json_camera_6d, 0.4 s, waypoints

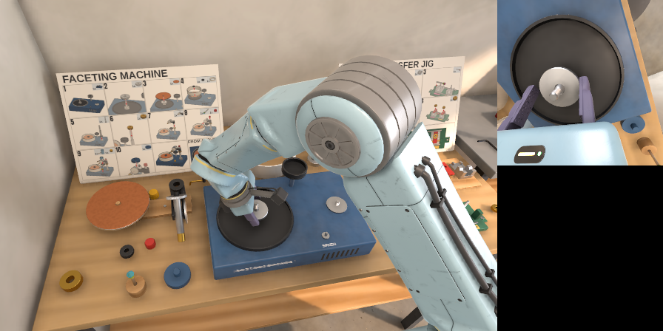R 13 123 718, 38 67 64, -6 71 -70, 68. Base. Camera 690, 4 -70 -71
{"arm": {"position": [0.013, 0.123, 0.718], "rotation": [0.924, -0.225, -0.308, -0.063, 0.707, -0.704], "gripper": 0.068}, "base": [0.000, 0.000, 0.000]}

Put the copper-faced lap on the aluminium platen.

{"arm": {"position": [0.011, 0.114, 0.705], "rotation": [0.926, -0.219, -0.309, -0.063, 0.715, -0.696], "gripper": 0.068}, "base": [0.000, 0.000, 0.000]}
